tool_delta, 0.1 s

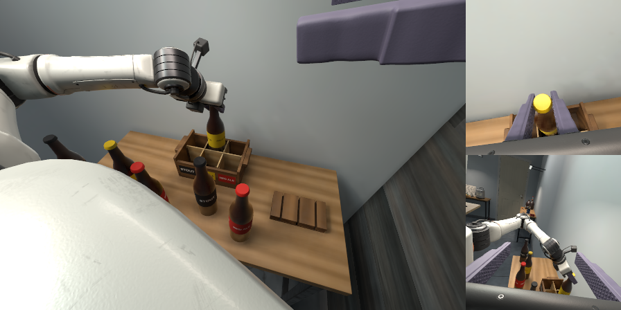R 82 28 190, -86 22 46, 45 -9 89, 128. L -54 330 519, 21 72 66, 95 -1 -30, 30. Base. Camera 1361, 0 73 69, 100 0 0

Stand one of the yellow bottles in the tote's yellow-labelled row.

R500500500 L483500517500500500470 B500500500
